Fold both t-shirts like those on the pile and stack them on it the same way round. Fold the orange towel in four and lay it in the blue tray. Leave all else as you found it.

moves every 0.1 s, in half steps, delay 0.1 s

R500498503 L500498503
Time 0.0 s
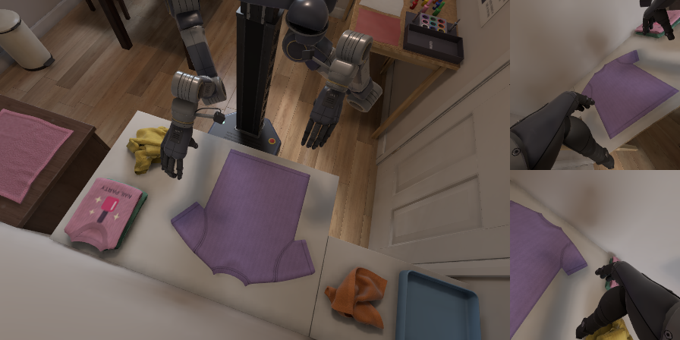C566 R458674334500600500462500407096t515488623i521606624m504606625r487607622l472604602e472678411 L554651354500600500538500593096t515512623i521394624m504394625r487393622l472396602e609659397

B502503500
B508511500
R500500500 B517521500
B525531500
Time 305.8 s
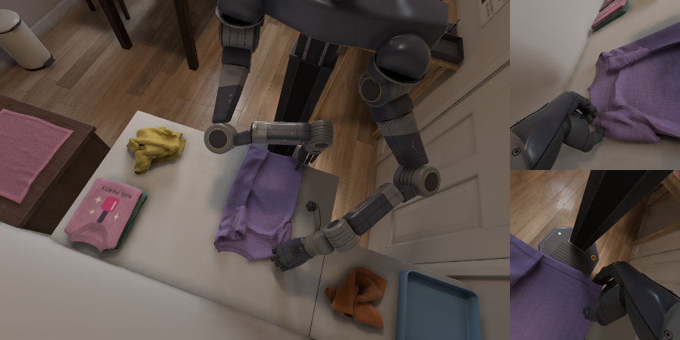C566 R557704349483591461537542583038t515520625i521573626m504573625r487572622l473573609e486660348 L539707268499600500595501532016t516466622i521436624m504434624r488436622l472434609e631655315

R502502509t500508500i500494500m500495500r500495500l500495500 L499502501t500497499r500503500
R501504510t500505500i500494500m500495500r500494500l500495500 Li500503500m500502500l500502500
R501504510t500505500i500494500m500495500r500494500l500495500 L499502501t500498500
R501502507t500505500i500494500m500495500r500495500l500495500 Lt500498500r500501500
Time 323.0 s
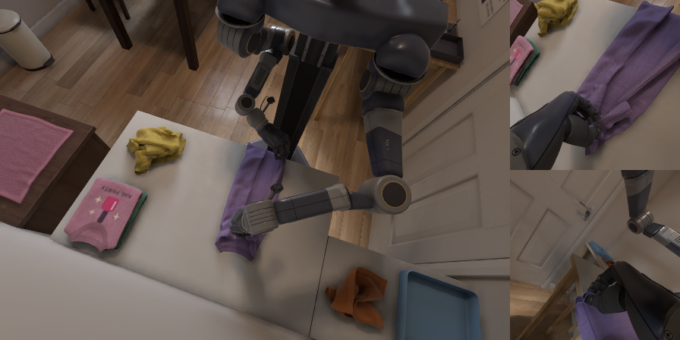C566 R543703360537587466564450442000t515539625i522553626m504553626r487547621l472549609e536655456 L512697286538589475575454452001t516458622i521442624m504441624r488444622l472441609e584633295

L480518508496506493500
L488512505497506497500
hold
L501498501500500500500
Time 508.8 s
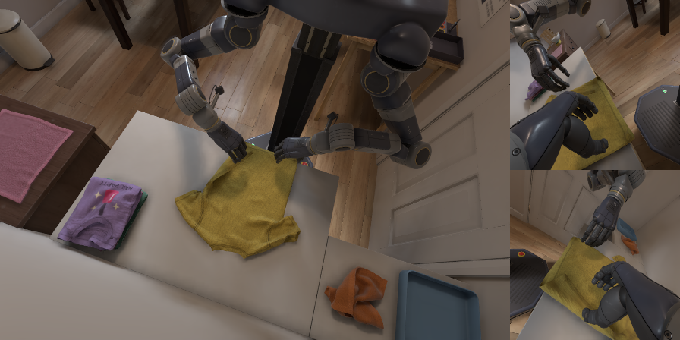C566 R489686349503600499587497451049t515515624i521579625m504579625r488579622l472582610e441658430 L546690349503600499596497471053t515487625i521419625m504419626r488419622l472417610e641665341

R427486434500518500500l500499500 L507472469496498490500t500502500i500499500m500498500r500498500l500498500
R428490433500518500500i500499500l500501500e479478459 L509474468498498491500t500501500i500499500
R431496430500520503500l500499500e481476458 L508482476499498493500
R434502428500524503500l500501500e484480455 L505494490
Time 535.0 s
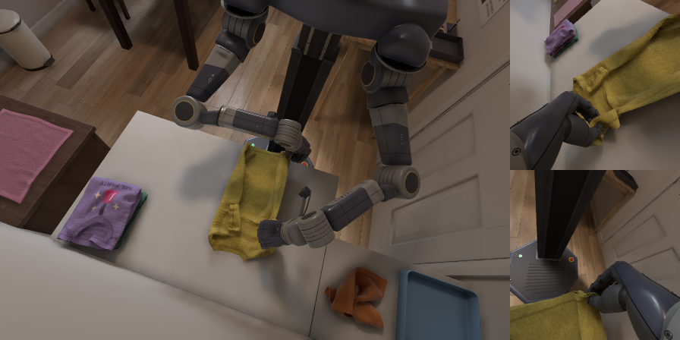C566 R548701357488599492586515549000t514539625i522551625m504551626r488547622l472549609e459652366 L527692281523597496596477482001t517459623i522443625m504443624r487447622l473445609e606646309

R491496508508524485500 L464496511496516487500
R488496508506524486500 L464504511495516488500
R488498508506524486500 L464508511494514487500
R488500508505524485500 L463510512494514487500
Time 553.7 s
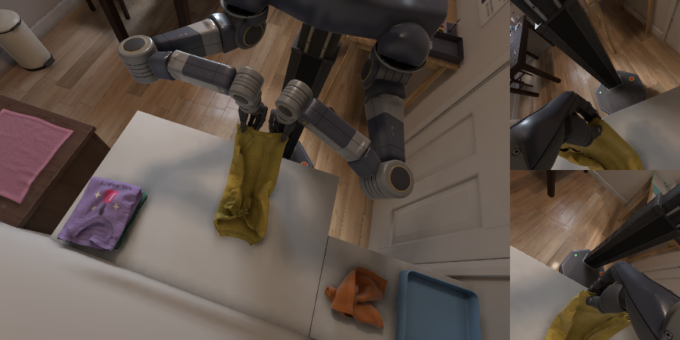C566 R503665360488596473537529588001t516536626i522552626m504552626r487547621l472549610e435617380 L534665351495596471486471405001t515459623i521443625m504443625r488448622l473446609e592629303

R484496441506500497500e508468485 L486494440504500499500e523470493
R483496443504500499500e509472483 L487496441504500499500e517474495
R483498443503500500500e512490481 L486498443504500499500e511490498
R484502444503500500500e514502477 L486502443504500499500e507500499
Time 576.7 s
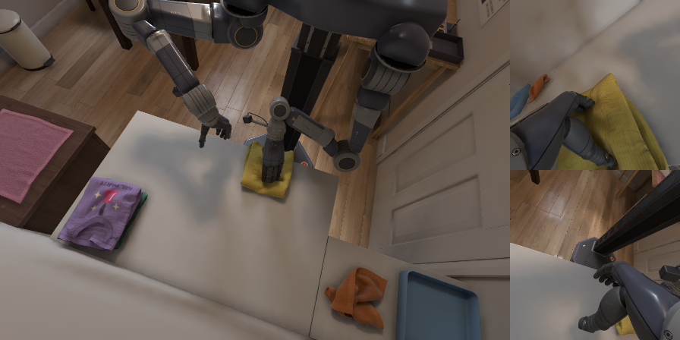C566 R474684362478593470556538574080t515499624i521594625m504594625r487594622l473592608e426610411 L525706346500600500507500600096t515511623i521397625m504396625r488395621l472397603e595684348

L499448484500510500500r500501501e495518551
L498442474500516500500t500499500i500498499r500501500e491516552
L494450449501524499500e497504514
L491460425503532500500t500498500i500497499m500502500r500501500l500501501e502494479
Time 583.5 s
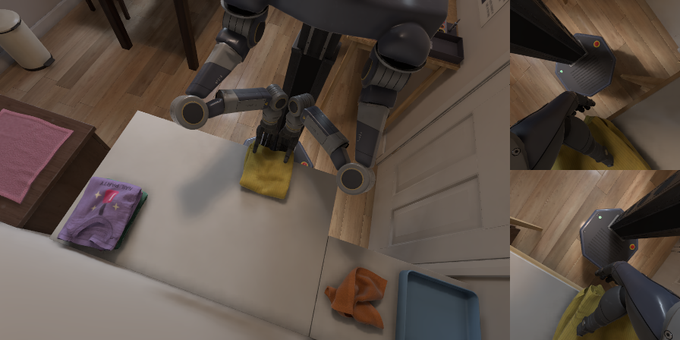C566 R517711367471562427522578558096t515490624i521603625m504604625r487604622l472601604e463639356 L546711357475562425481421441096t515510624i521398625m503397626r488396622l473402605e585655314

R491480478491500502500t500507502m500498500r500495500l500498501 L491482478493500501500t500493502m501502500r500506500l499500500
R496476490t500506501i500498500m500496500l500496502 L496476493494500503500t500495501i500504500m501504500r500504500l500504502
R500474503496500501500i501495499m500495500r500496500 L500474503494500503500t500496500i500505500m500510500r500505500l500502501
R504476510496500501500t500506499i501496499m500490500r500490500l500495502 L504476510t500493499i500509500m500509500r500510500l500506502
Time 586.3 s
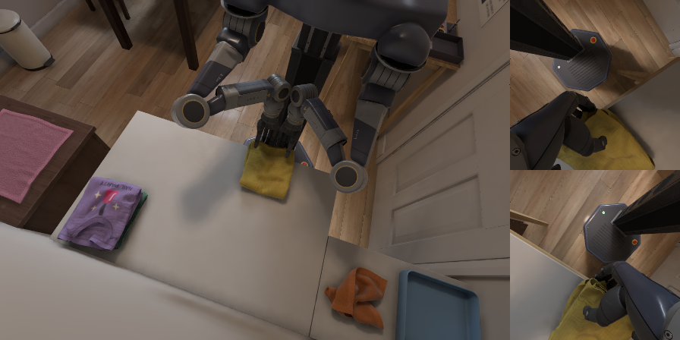C566 R517701367470558424521582554039t515521624i521575625m504576625r487574622l472575609e465637354 L546701358475558422482418445040t515479624i521425625m504423625r487427622l473425609e579653315

R503506503t500503500i500495500m500495500 L501506501t500497500i500505500m500505500r500505500
R503506503t500504500i500495500m500495500r500494500l500495500 L501506501t500496500i500506500m500505500r500505500l500505500
R501506504i500495500m500495500r500496500l500495500 L501506504t500496500i500505500m500505500r500505500l500505500
R503506506t500506500i500495500m500495500r500494500l500495500 L503506506t500496500i500505500m500505500r500505500l500505500
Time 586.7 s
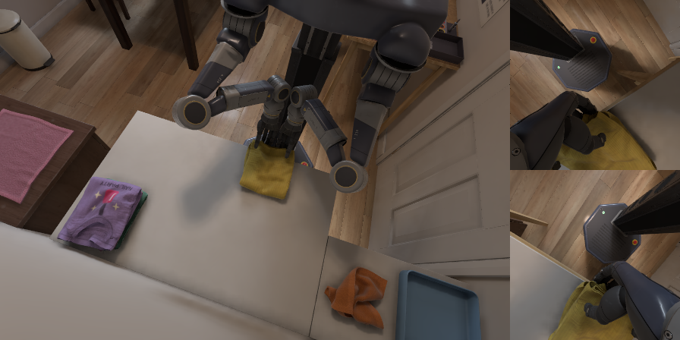C566 R517703368471558424521582554029t515525624i521569625m504569625r487567622l472569609e465638354 L546703358475558422482418445029t515475624i521432626m504431625r487433622l472431609e579653315

R503506506t500504500i500495500m500495500l500495500 L503506506t500496500i500506500m500505500r500505500l500505500
R503504506t500506500i500495500m500495500r500494500l500495500 L503506506t500493500i500506500m500505500r500505500l500505500
R503504506i500495500m500495500r500495500l500495500 L501504507t500495500i500506500m500505500r500505500l500505500
R501504504t500504500i500495500m500495500l500496500 L503504506t499496500i500505500m500505500r500504500l500504500
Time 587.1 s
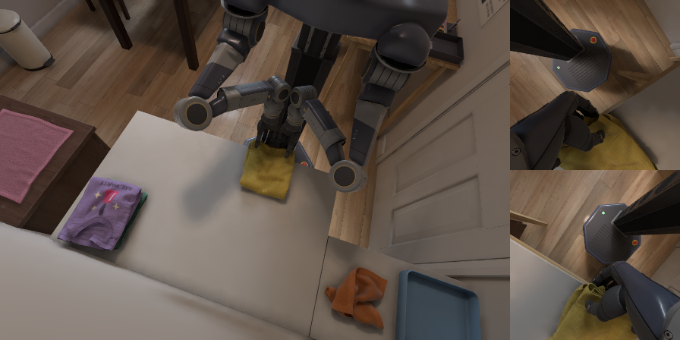C566 R517704369471558424521582554017t515531624i521563626m504563625r487560622l472563609e466640354 L546704359475558422482418445016t516469624i521439626m504437625r487439622l472437609e578654316

Rt500504500i500495500m500495500 Lt499496500m500505500
Rt500501500i500498500m500499500r500497500l500497500 Lt500494498i500504498m500501499r500505500l500505500
R501500501t500508498i500495499m500498499r500495500l500495500 Lt501487496i500508498m500503499r500505500l500505500
Rt501515495i500492497m500496498 Lt502483494i500509497m500504498r500505500l500505500
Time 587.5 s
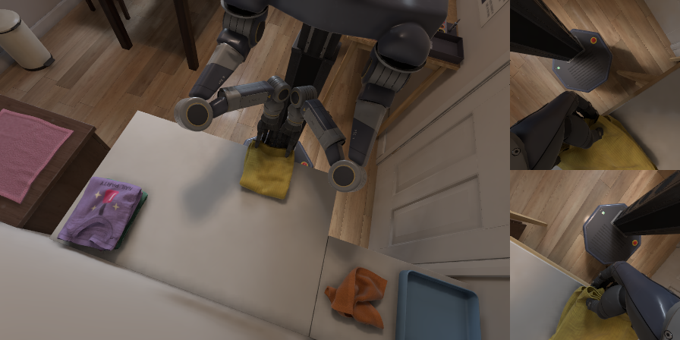C566 R517704369471558424521582554009t516535624i521558625m504559625r487556622l472558609e466640354 L547705360475558422482418445005t515463623i521444625m504441625r487445622l472443609e579654316

Rt501516494i499491497m500495498
Li499508497
Rl500499500
Ri500492497r500499500
Rt501513496m500496499
Li500509497
Rl500499500 Lm500504499
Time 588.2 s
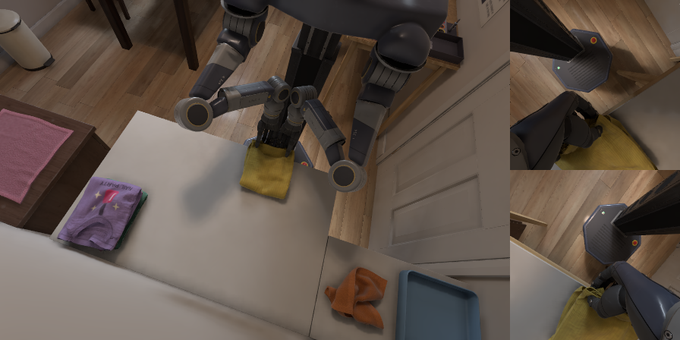C566 R517704369471558424521582554002t516539623i521557625m504557625r487553622l472554609e466640354 L547705360475558422482418445003t515462623i521444625m504443625r487447622l472446609e579654316

Ri499491497r500499500
R501498501t501513495m500495498 L500498503r500501500
R501484501504500499500r500498500l501499500 L499484501504500499500t501486495l500501500
R500466500510500496500t501514495 L499466499509500498500
R499456499512500495500i500490497 L500458497513500496500e509474481
R499456496513500496500 L499456496514500495500e504458475
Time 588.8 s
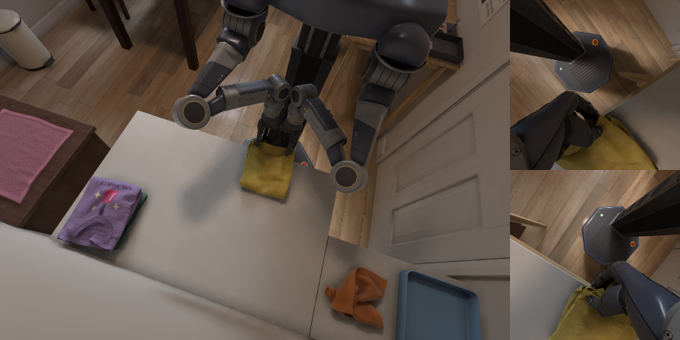C566 R517700369472562427523579558002t515539623i520557625m503557625r487551622l473553609e462636355 L546700359475562425481421441003t516462623i521444625m504443625r487448622l472446609e580652314

R497458494514500495500 L499456493513500494500e503448473
R498458491514500495500l500499500 L498458491513500496500e508446473
R496458487513500494500 L495460488514500495500i499510497e521460475
R495462486513500494500e465468521 L496462487514500495500t501486495e531476483
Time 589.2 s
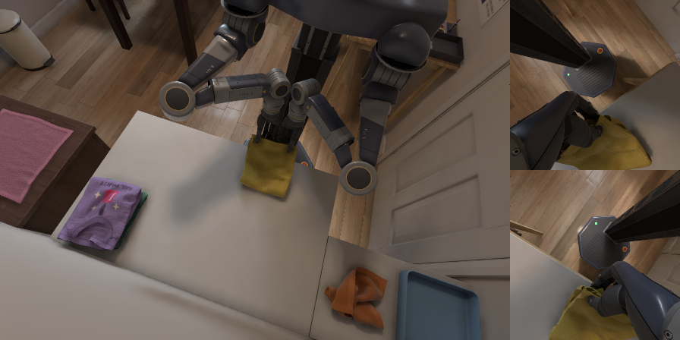C566 R517691367474571434525571566002t515539623i521556626m503557625r487551622l473553609e454629359 L546691358477570432478429433003t516461623i521444625m504443625r487448622l472447609e582641308

R498476491509500498500 L498474491509500498500
R500490497 Lt501485495i499510496m500504499r500501500
hold
L501500501l501501500
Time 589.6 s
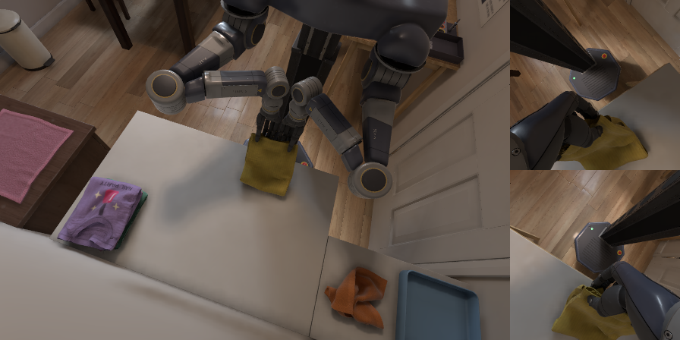C566 R516687366476575438527567570002t515539623i521556626m503557625r487551622l473552609e452626360 L545687356479574437477433429003t515462624i521444626m504443625r487449622l472447609e585640307

Lt501484494m500505498
Li499511496r500501500l500501500
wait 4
R499474493506500497500 L498474491506496497500e508464488
R496450484510500496500 L494450481510494496500e518446481
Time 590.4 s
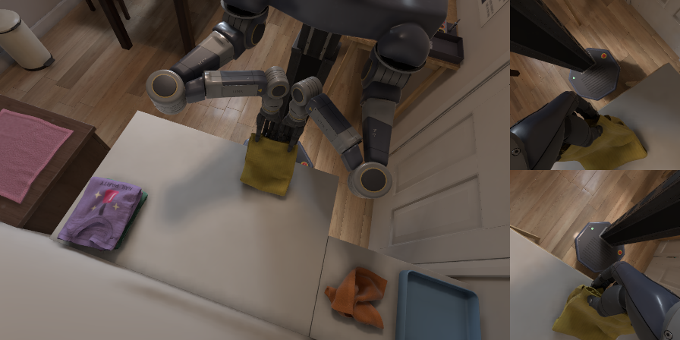C566 R516686366476575438527566570002t515539623i521556626m503557625r487551622l473552609e451625361 L545686356479575437477434429003t515461624i521444626m504444625r487450622l472448609e585637306

R494440481512500495500m501495498 L491440478513494496500e526448481
R494440481512500495500 L493440477513494496500e529446484
R494442478512500495500 L494442476512494495500e526450487
R494442476510502496500 L493444474510494496500e526448490
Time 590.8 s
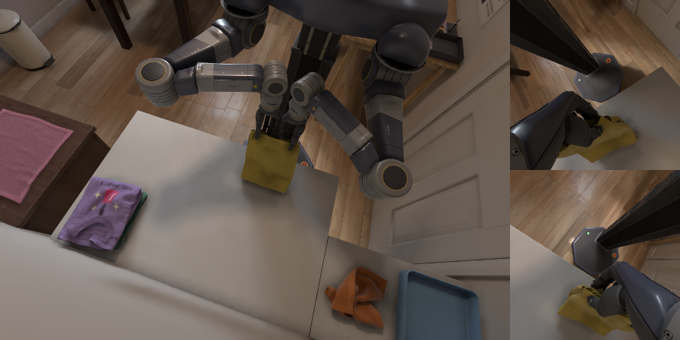C566 R515673361479581445529559575002t515539623i521556626m504557625r487551622l473552609e446619365 L544674351484581443479441422003t515461624i521444626m504444625r487450622l472448609e591625302

R493444474510502496500 L493444471510498496500e532446490
R493444474509502498500 L491444470509502498500e531450493
R493446471509502498500e495456507 L493446469509502498500e529450496
R491448470509502498500e494450508 L493448469509502498500e525452501
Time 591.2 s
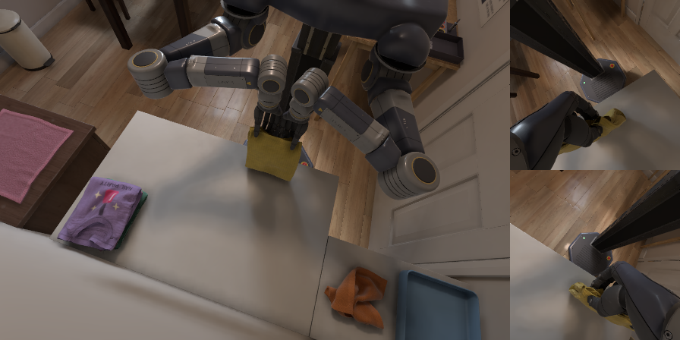C566 R513661355481586452532552579002t515539623i521556626m504557625r487551622l473552609e444613366 L542662345486586450478448417003t515461624i521444626m504444625r487450622l472448609e597614301

R493446471509504498500e498454507 L493446469509502498500e523458501
R494444473509504498500e500446508 L493444469507502496500e517450504
R494444476506502497500e503450506 L494444473506502497500e518444508
R495444477504502499500e505450509 L495444477504502499500e517438509
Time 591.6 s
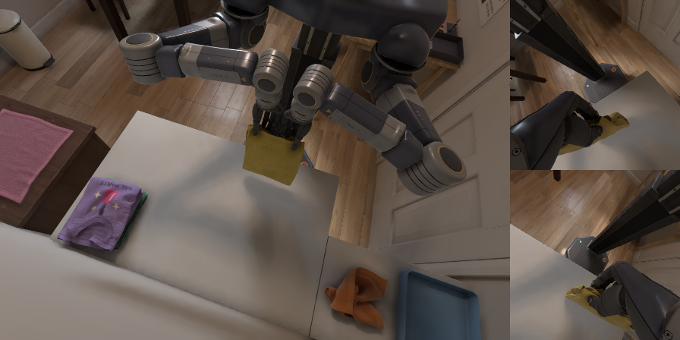C566 R512650349482589458535545582002t515539623i521556626m504557625r487551622l473552609e444602368 L540650338488589456475454414003t515461624i521444626m504444625r487450622l472448609e602603302

R495444480504502499500e507446510 L497442479504502499500e512452510
R497442481504502499500e508456506 L497442479504502499500e504472507
R499440482504502499500e510472499 L498442480504502499500e498480504
R499446484e512478495 L498444483503500497500e497480506
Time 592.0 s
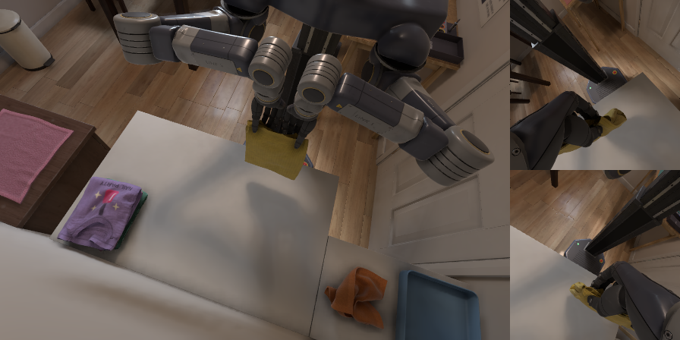C566 R511637345483591462537542583002t515539623i521556626m504557625r487551622l473552609e446592369 L540637333487591460474458413003t515461624i521444626m504444625r487450622l472448609e603595304

R500466492501500499500e509486498 L499466490501500499500
Re503494500 L500488500
hold
hold
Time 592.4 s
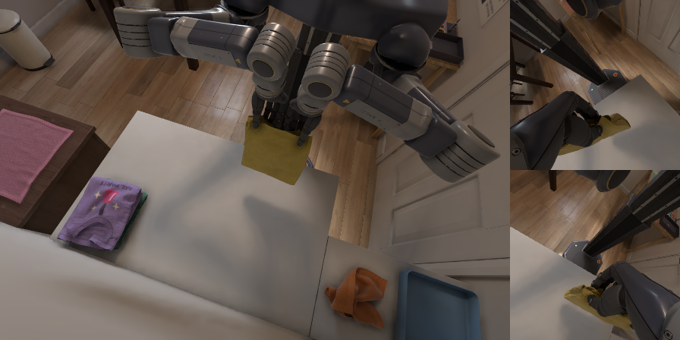C566 R511631343484592463537540584002t515539623i521556626m504557625r487551622l473552609e447590369 L539631331488591461473460413003t515461624i521444626m504443625r487450622l472448609e603593304

hold
hold
L501500501
hold
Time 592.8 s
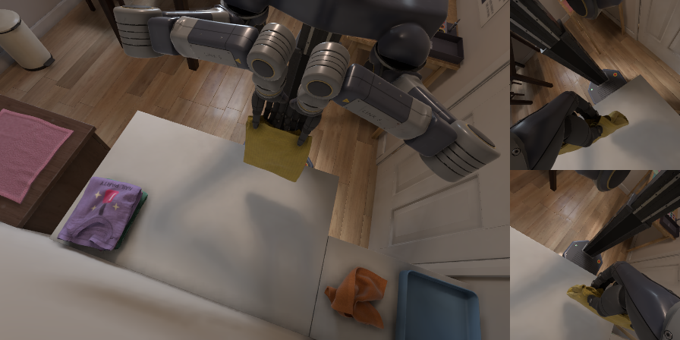C566 R511631343484591463537540584002t515539623i521556626m504557625r487551622l473552609e447590369 L539631331488591461473459413003t515461624i521444626m504443625r487450622l472448609e603593304

hold
hold
hold
hold
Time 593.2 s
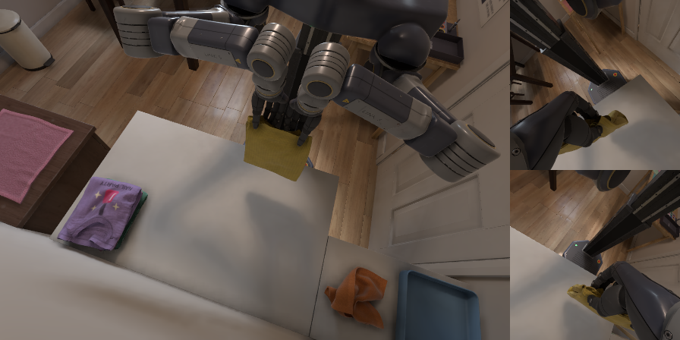C566 R511631343484591463537540584002t515539623i521556626m504557625r487551622l473552609e447590369 L539631331488591461473459413003t515461624i521444626m504443625r487450622l472448609e603593304

hold
hold
hold
hold
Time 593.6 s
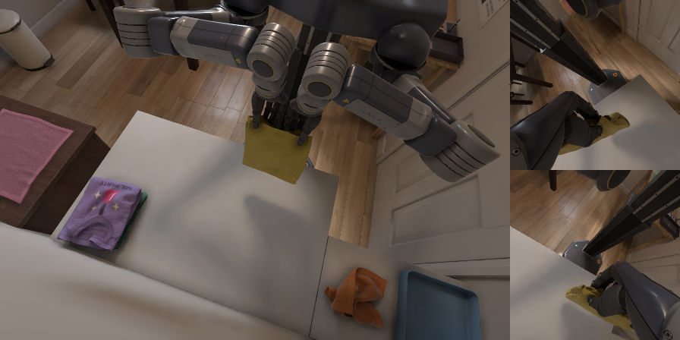C566 R511631343484591463537540584002t515539623i521556626m504557625r487551622l473552609e447590369 L539631331488591461473459413003t515461624i521444626m504443625r487450622l472448609e603593304

hold
hold
hold
hold
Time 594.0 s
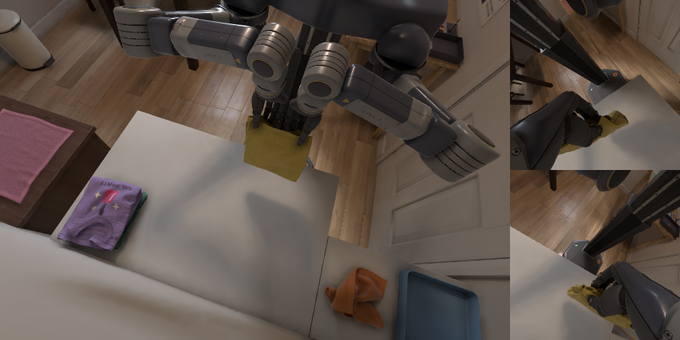C566 R511631343484591463537540584002t515539623i521556626m504557625r487551622l473552609e447590369 L539631331488591461473459413003t515461624i521444626m504443625r487450622l472448609e603593304

hold
hold
hold
hold
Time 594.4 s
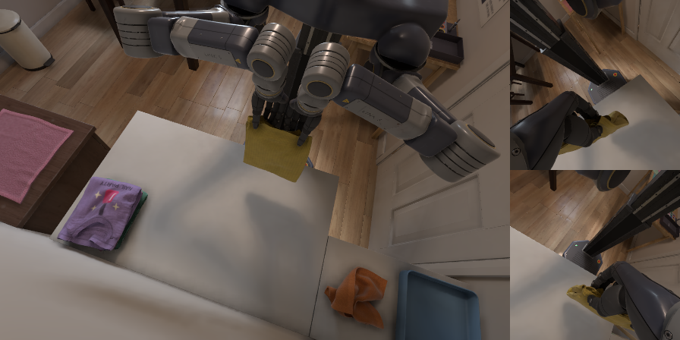C566 R511631343484591463537540584002t515539623i521556626m504557625r487551622l473552609e447590369 L539631331488591461473459413003t515461624i521444626m504443625r487450622l472448609e603593304

hold
Re502524487
Re504542478
Re504544478
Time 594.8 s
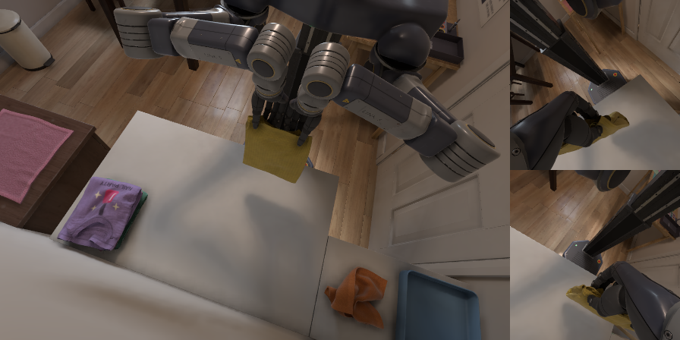C566 R511631343484591463537540584002t515539623i521556626m504557625r487551622l473552609e447595367 L539631331488591461473459413003t515461624i521444626m504443625r487450622l472448609e603593304

hold
hold
hold
B501499499
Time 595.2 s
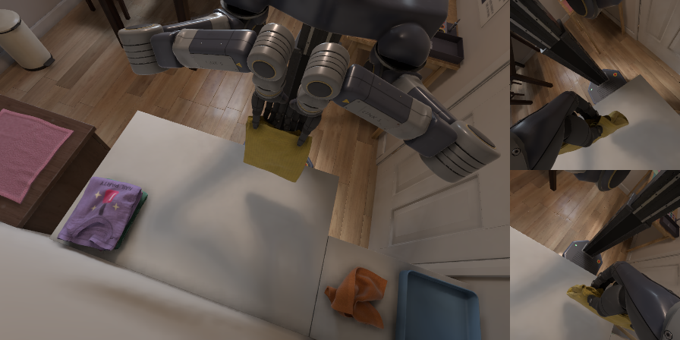C566 R511631343484591463537540583002t515539623i521556626m504557625r487551622l473552609e447597365 L539631331488591461473459413003t515461624i521444626m504443625r487450622l472448609e603593304

B506495496
B514488491
B524479485
B532472479
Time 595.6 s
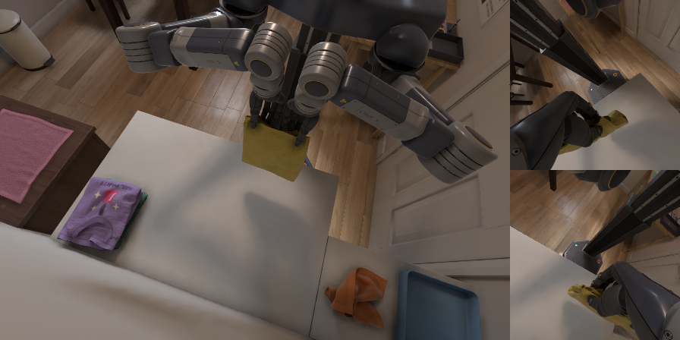C566 R506631341482591463538541583002t515539623i521556626m504557625r487551622l473552609e439597365 L535631329487591461472459413003t515461624i521444626m504443625r487450622l472448609e593593300

B538466475
B543462472
B547459470
B548458468
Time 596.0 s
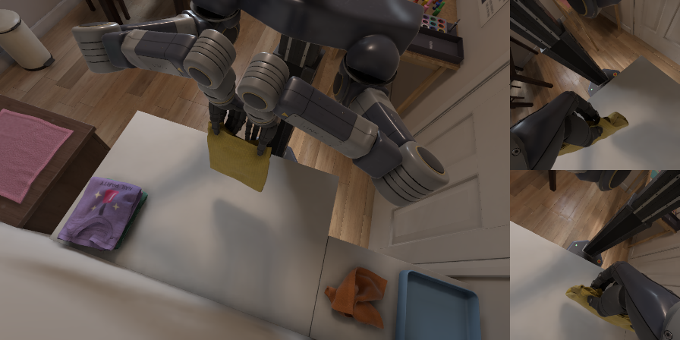C566 R478631335480591465545540579002t515539623i521556626m504557625r487551622l473552609e413597364 L505632321484591463465459416003t515461624i521444626m504444625r487450622l472448609e561593286

B547458468
B545459470
B542462473
B537467476
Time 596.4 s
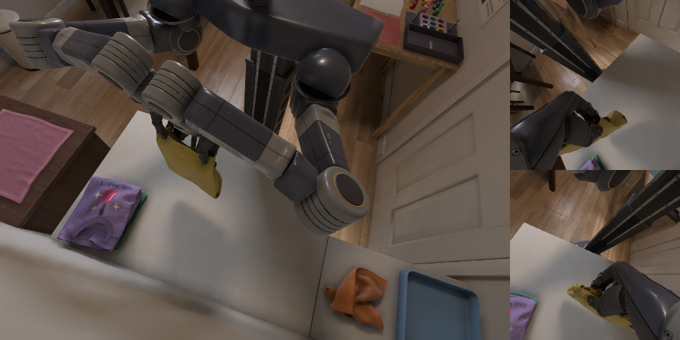C566 R446631331477592467553540575002t515539623i521556626m504557625r487551622l473552609e385597366 L472632314481591464457459419003t515461624i521444626m504444625r487450622l472448609e525593275

B530474480
B522481485
B514488491
hold
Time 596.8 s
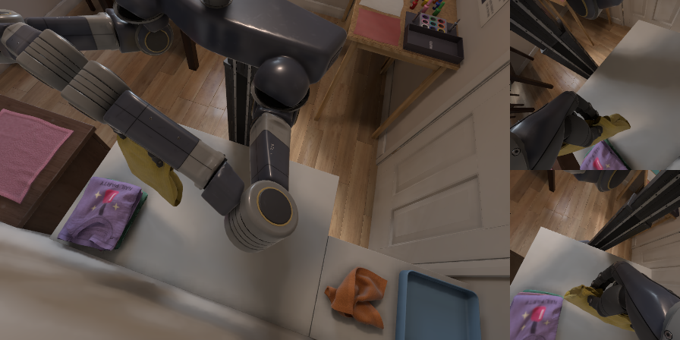C566 R426632331476592468557540572002t515539623i521556626m504557625r487551622l473552609e371597369 L451632312479591465452459422003t515461624i521444626m503444625r487450622l472448609e506593271

hold
B500500500
hold
hold
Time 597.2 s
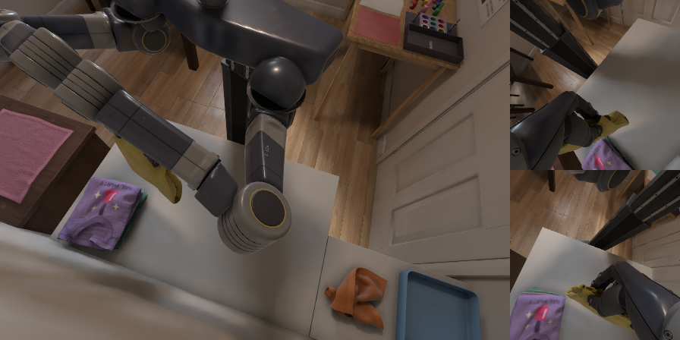C566 R427631331475591468557541572002t515539623i521556626m504557625r487551622l473552609e370597369 L452631313478591465452459422003t515461624i521444626m504444625r487450622l472448609e506593271

hold
hold
hold
hold
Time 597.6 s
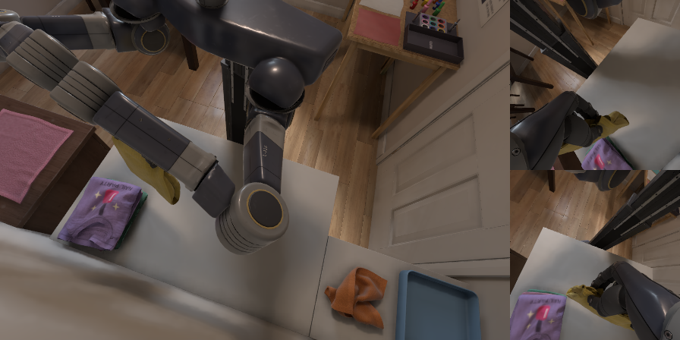C566 R426631331475591468557540572002t515539623i521556626m504557625r487551622l473552609e370597369 L451631312479591465452459422003t515461624i521444626m503444625r487450622l472448609e506593271

hold
hold
hold
hold
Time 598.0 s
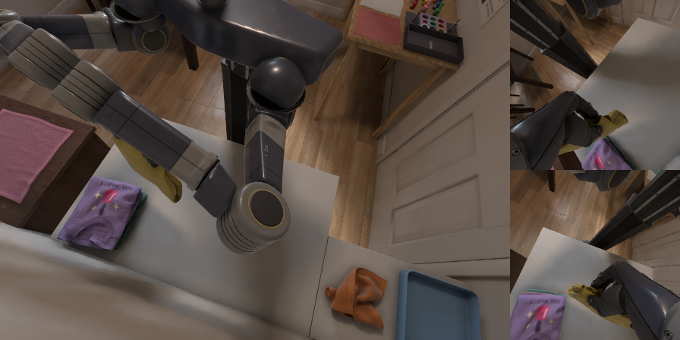C566 R426631331475591468557540572002t515539623i521556626m504557625r487551622l473552609e370597369 L451631312479591465452459422003t515461624i521444626m503444625r487450622l472448609e506593271

hold
hold
hold
R483502499500496497500e494494517 L484502506503492500500
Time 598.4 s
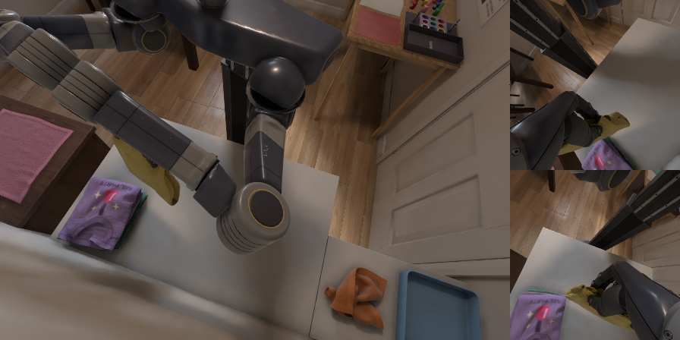C566 R426631331475591468557540572002t515539623i521556626m504557625r487551622l473552609e370597369 L451631312479591465452459422003t515461624i521444626m504444625r487450622l472448609e506593271

R465506494502490496500e487488531 L468506510504484502500
R458508492502488496500e487486533 L461510514506480503500
R458508492502490496500e490484534 L462510515507480502500
R459508497502490496500e491486532 L464510514507482502500
